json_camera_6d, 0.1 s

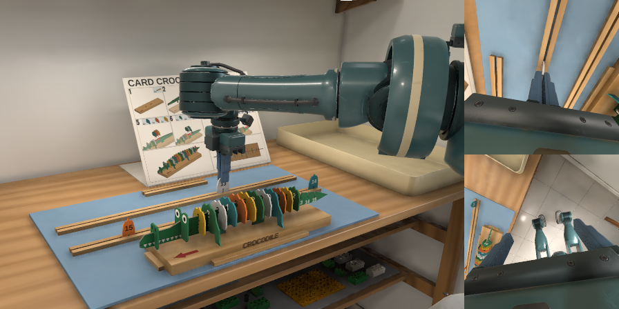R 517 -155 1005, -5 95 31, 97 12 -21, 110. L -22 55 1160, -4 95 31, 57 28 -77, 3. Base. Camera 469, 4 -95 -31
{"right": {"position": [0.517, -0.155, 1.005], "rotation": [0.237, -0.290, 0.927, 0.970, 0.115, -0.212], "gripper": 0.110}, "left": {"position": [-0.022, 0.055, 1.160], "rotation": [0.819, -0.150, 0.553, 0.572, 0.276, -0.773], "gripper": 0.003}, "base": [0.000, 0.000, 0.000]}

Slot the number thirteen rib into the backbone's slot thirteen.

{"right": {"position": [0.517, -0.155, 1.005], "rotation": [0.237, -0.290, 0.927, 0.970, 0.115, -0.212], "gripper": 0.110}, "left": {"position": [-0.022, 0.051, 1.159], "rotation": [0.817, -0.151, 0.557, 0.575, 0.275, -0.770], "gripper": 0.000}, "base": [0.000, 0.000, 0.000]}
